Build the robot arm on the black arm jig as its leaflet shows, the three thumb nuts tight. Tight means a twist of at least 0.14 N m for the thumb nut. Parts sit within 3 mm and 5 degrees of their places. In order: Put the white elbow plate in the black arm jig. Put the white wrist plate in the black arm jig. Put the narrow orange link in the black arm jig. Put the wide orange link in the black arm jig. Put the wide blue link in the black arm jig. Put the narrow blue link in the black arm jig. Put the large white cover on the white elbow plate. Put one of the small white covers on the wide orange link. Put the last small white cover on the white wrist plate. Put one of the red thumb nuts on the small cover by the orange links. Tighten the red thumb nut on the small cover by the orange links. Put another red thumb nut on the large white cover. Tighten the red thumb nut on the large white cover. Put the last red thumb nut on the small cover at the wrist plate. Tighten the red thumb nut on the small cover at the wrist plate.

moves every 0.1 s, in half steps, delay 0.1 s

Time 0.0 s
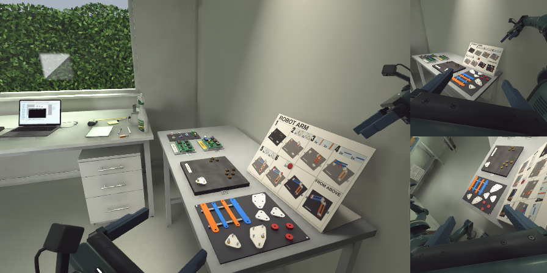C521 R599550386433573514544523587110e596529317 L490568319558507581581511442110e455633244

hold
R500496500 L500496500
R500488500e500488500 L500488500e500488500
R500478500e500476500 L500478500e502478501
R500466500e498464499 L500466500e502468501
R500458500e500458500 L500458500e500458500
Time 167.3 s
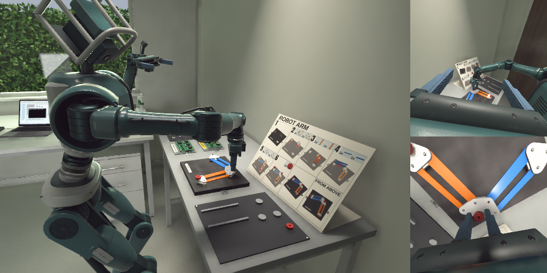C521 R532621470500600502491498600028e503552401 L452519531580507441440511420110e378585567

R500502500500388500500
R500502500500398500500
R500500500500436500500
R500500500500476500500
hold
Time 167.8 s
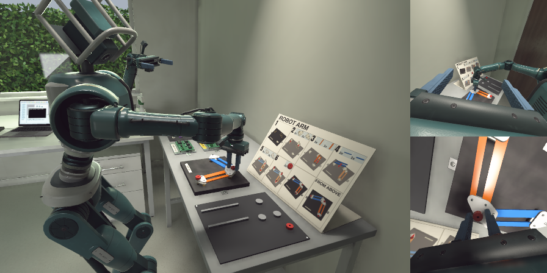C521 R532621470500600502418499557028e503553401 L452520531580507441440511420110e378585567

R500500500500500500472
hold
hold
hold
R498500500500508500500
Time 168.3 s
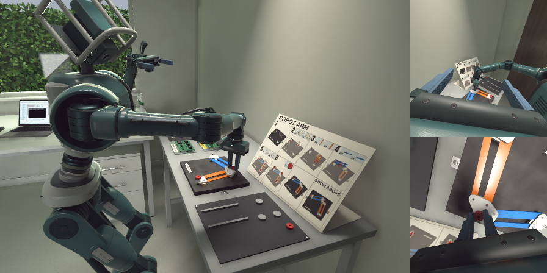C521 R533621470500600502416499555020e503553400 L452520531580507441440511420110e378585567

R498500500500544500500
R498500500500586500500
R498500500500608500500e501492504
R498500500500614502500
R498500500500616502500
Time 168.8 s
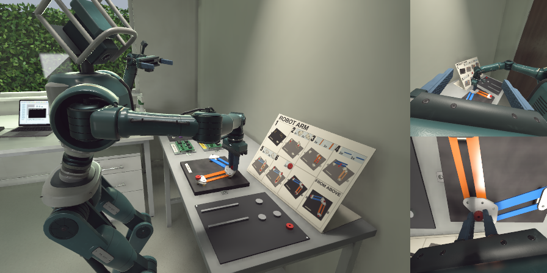C521 R533621470501600502454498589020e503552400 L452519531580507441440511420110e378585567

R498500500500616502500
R498500500500614500500
R498500500500616500500
R498500498500614502500
R498500498500616502500
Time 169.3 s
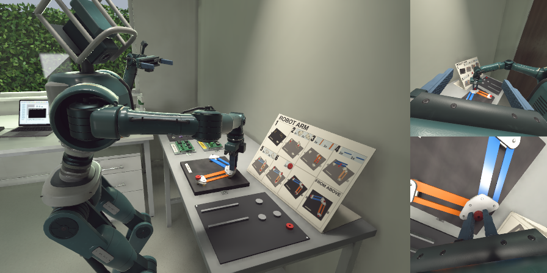C521 R533621470501600502554498584020e503551401 L452520531580507441440511420110e378585567

R498500498500616502500
R498500498500616502500e500490502
R498500498500614502500
R498500498498614502500
R496500499498616502500
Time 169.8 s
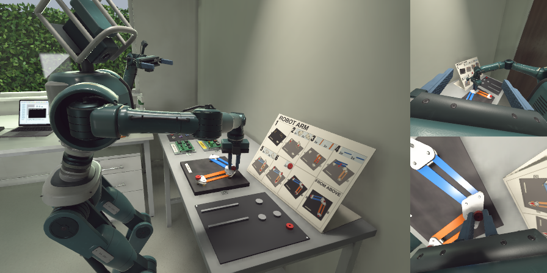C521 R533621470500600503600500496020e504550401 L452519531580507441440511420110e378585567

R496500499498614502500
R496500499500614502500
R496500499500616502500
R496500501500616502500
R496500501500614502500
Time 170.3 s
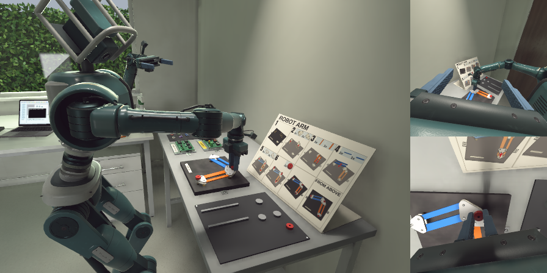C521 R533621470501600502547502412020e504550401 L452520531580507441440511420110e378585567

R496500501500616502500
R496500501500614502500
R496500501500614502500
R496500501500614502500e501492504
R496500501500616502500
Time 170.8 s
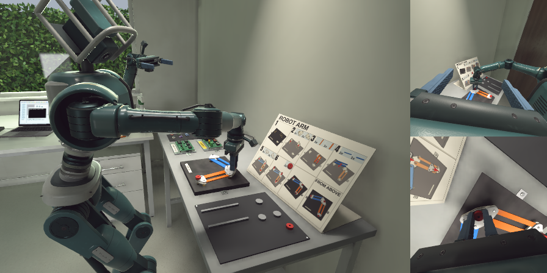C521 R533621470500600502457502410020e503550401 L452520531580507441440511420110e378585567

R496500501500614502500
R496500503500612502500
R498500502500602500500
R498500502500564500500
hold
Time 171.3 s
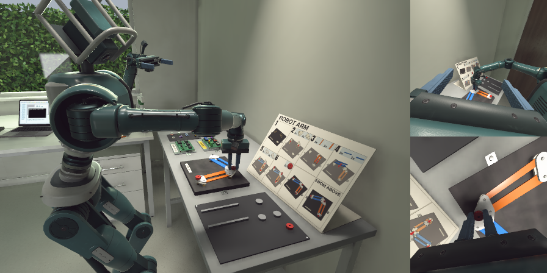C521 R533622470500600502400500499020e503548402 L452519531580507441440511420110e378585567

R498500500502504502500
hold
hold
R498500502500500500515
R498500502500500500508
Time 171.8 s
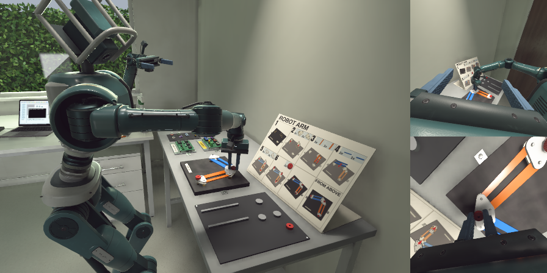C521 R533622470500600502400500510020e504548401 L452520531580507441440511420110e378585567

hold
hold
R502500498500492500500
R500500498500456500500
R500500500500414500500
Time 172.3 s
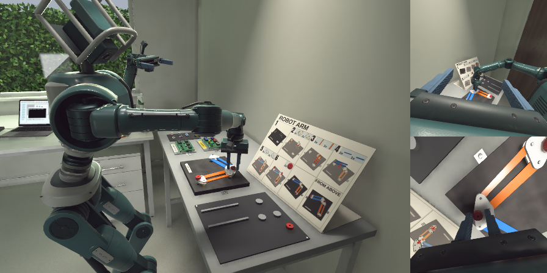C521 R533621470500600502400500508028e503548402 L452520531580507441440511420110e378585567

R500500500500392500500
R500500500500386500500
R500500500500386500500
R500500500500386500500
R500500500500384500500
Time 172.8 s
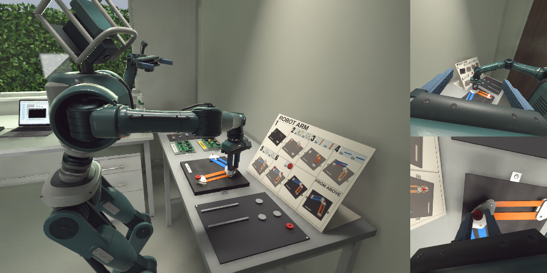C521 R532621470500600502433501426028e504549401 L452520531580507441440511420110e378585567

R500500500500384498500
R500500500500386498500
R500500500500386500500
R500500500500384500500
R500500500500384500500
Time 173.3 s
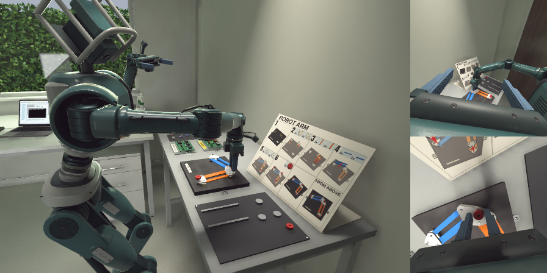C521 R532621470500600502519502402028e504550401 L452520531580507441440511420110e378585567

R500500500500384500500
R500500500500386500500
R500500500500386500500
R500500500500386500500e500496502
R500500500500384500500
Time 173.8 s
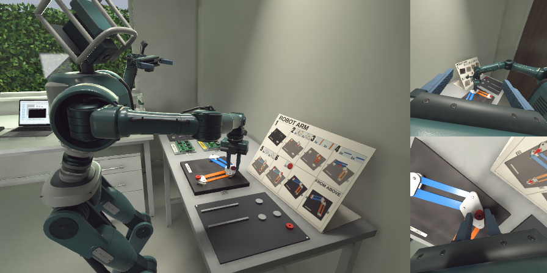C521 R532621470500600502595501467028e503551401 L452520531580507441440511420110e378585567

R500500502500384500500
R500500500500384500500
R500500500500384500500
R500500500500384500500
R500500500500386500500
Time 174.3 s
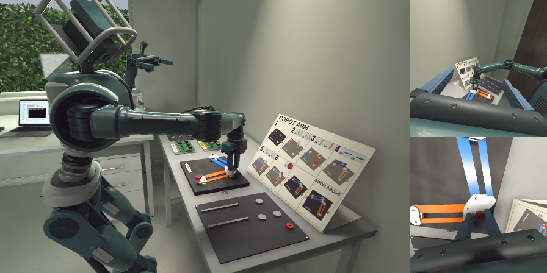C521 R532621470500600502568499573028e503551401 L452520531580507441440511420110e378585567

R500500500500386500500
R500500500500384500500
R500500500500384500500
R500500500500386500500
R500500500500388500500
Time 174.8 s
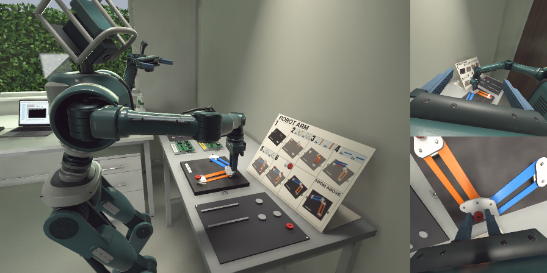C521 R532621470500600502472498596028e503552401 L452520531580507441440511420110e378585567

R500500500500398500500
R500500500500436500500
R500500500500476500500
hold
R500500500500500500472
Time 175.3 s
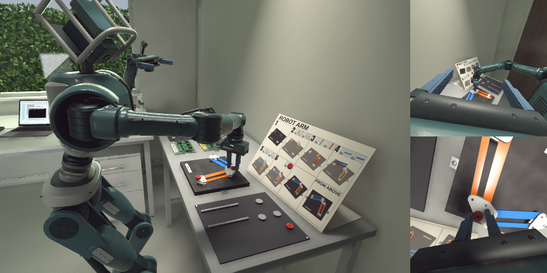C521 R532621470500600502417498555028e503553400 L452520531580507441440511420110e378585567

hold
hold
hold
R498502500500508500500
R498502500500544500500
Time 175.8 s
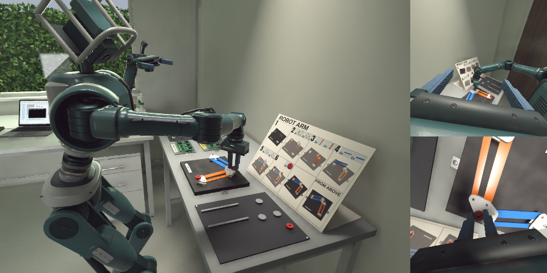C521 R533621470500600502417499555020e503553400 L452520531580507441440511420110e378585567

R498502500500584500500
R498502500500608502500e500492502
R498502500500614502500
R498502500498616500500
R498500500498616500500
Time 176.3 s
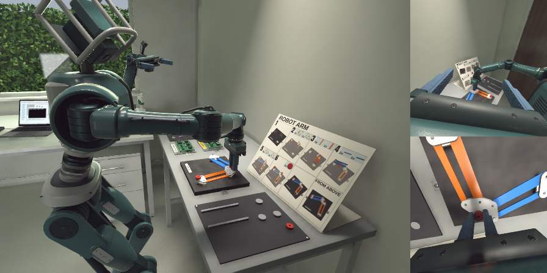C521 R533621470500600503473498596020e504551400 L452520531580507441440511420110e378585567

R498502500500614500500
R498502500500614502500
R498502500500614502500
R498500498500616502500
R498500498500616500500
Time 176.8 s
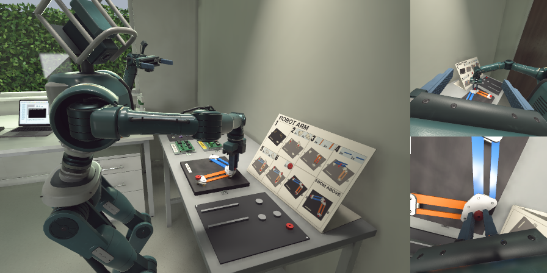C521 R533621470500600502570498572020e503551401 L452520531580507441440511420110e378585567

R498500498498616500500
R498500498498616502500
R498500498500616502500
R496500499500614502500
R496500499500614502500e500490500
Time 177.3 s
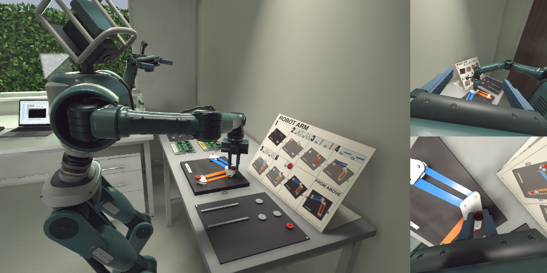C521 R533621470500600502597500475020e504551401 L452520531580507441440511420110e378585567

R496502499500616502500
R496502499500614502500
R496502501498614502500
R496502501500614502500
R496502501500614502500
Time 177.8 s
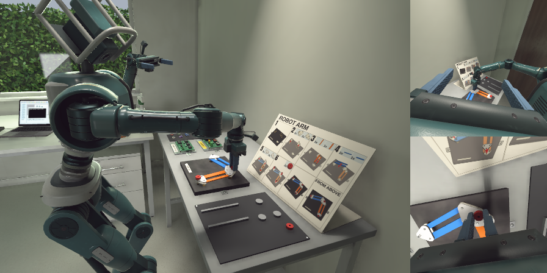C521 R533621470501600502537502407020e503550401 L452520531580507441440511420110e378585567

R496500501500616502500
R496502501500616502500
R496502501500616502500
R496500501500616502500
R496500501500614502500
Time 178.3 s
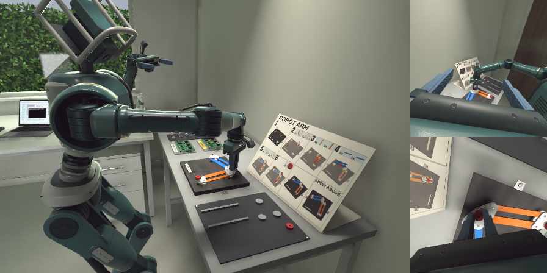C521 R533622470500600502431501428020e503549401 L452520531580507441440511420110e378585567

R496500501500612500500
R496500501500602500500e501490504
R498500502500564502500
R498500502500524502500
hold
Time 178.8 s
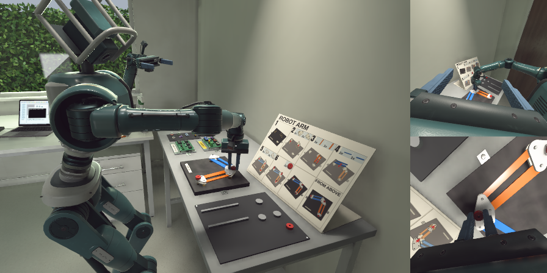C521 R533622470500600502400500505020e503548402 L452520531580507441440511420110e378585567

hold
R498500500500500500514
R498500500500500500508
hold
hold
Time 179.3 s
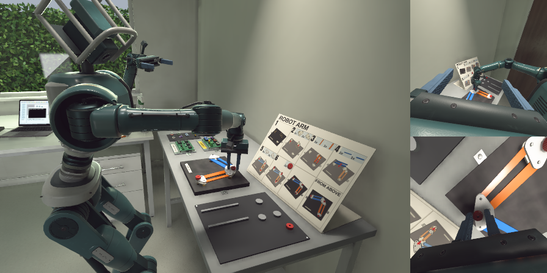C521 R532622470500600501401500510030e503548402 L452520531580507441440511420110e378585567

R500500500502492500500
R500500500500454500500
R500500500500414500500
R500500502500392500500
R500502500500386500500
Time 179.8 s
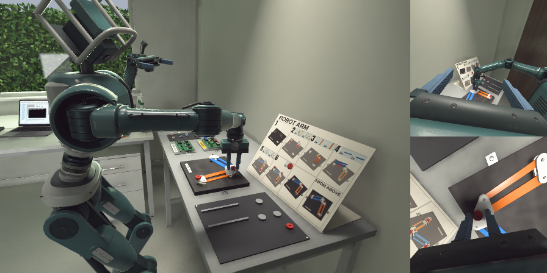C521 R532622470500600502402500479028e504548402 L452520531580507441440511420110e378585567

R500500500500386500500
R500500500500386500500
R500500500500386500500
R500500500500384500500
R502500500500384500500
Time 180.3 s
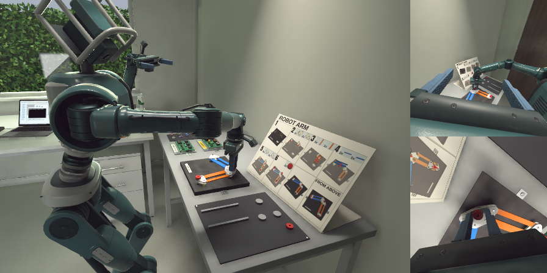C521 R532622470500600502468502405028e503550401 L452520531580507441440511420110e378585567

R500500500500384500500
R500500500500384500500
R500500500500386500500
R500500500500386500500
R500500500500384500500
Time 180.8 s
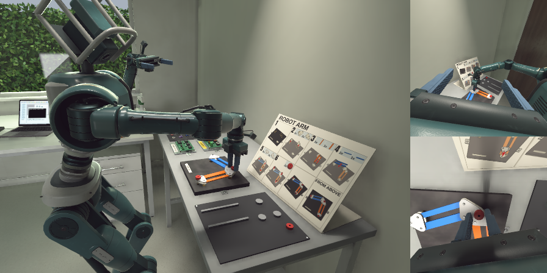C521 R533622470500600502566502425028e503551401 L452520531580507441440511420110e378585567

R500500500500384500500
R500500500502386500500
R500500500502386500500
R500500500500386500500
R500500500500384500500e500494502
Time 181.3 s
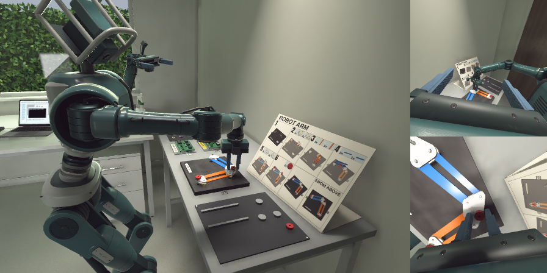C521 R533622470500600502600500509028e503552401 L452520531580507441440511420110e378585567

R500500500500384500500
R500500500500384500500
R500500500500386500500
R500500500500386500500
R500500500500384500500
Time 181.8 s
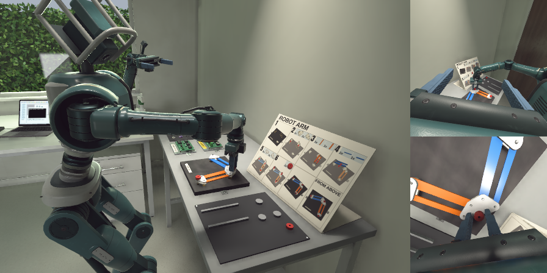C521 R532622470500600502533498594028e503552401 L452520531580507441440511420110e378585567

R500500500500384500500
R500500500500386500500
R500500500500388500500
R500502500500398500500
R500502500500436500500
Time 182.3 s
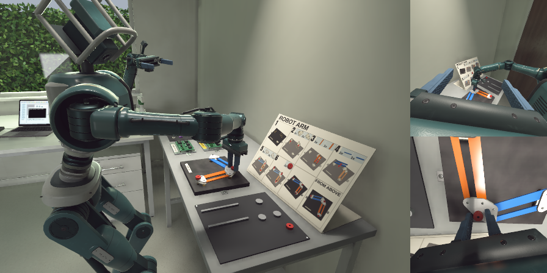C521 R532622470500600502435498576028e503552401 L452520531580507441440511420110e378585567

R500500500
hold
R500500500500500500472
R500500500
hold
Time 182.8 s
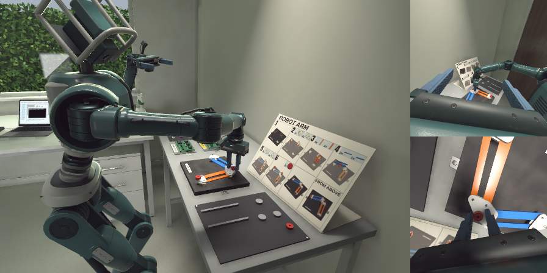C521 R533622470500600502416498555028e503553401 L452520531580507441440511420110e378585567

hold
R498500500500508500500
R498500500500546500500
R498500500500586500500
R498500500500606500500
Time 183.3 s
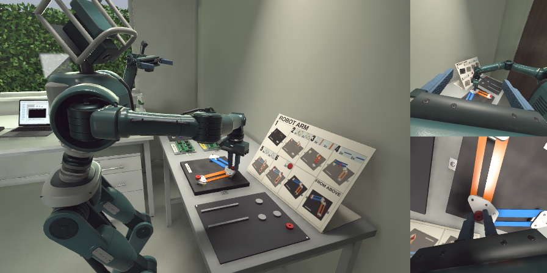C521 R533622470500600502424499566019e503553400 L452520531580507441440511420110e378585567

R498500500500612500500
R498500500500616502500e500494502
R498500500500616502500
R498500500500616500500
R498500500500616500500
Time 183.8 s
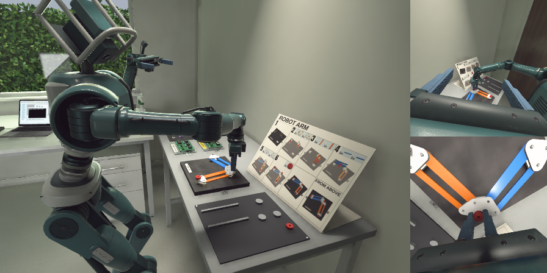C521 R533622470500600502515498599019e503552401 L452519531580507441440511420110e378585567

R498500498500614502500
R498500498500614502500
R498500498500616502500
R498500498500616502500
R498500498500616502500
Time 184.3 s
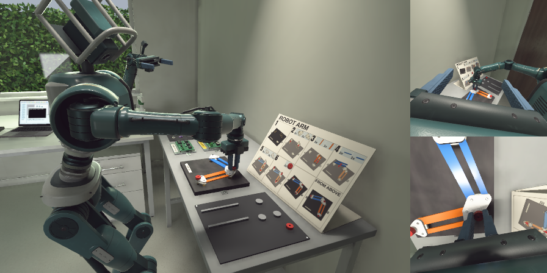C521 R533622470501600502593499537020e503552401 L452520531580507441440511420110e378585567

R498500498498616502500e498492502
R496500499498614502500
R496500499498616502500
R496500499500614502500
R496500499500616502500
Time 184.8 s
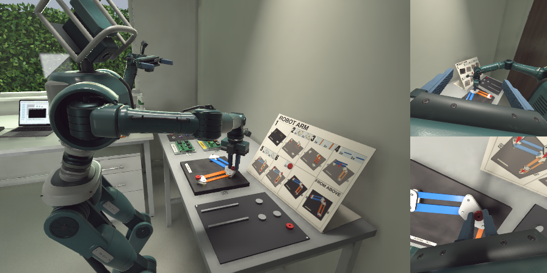C521 R533622470501600502579501438020e503551401 L452520531580507441440511420110e378585567

R496500499500614502500
R496500499500614502500
R496500501500616502500e501492504
R496500501498614502500
R496500501498616502500
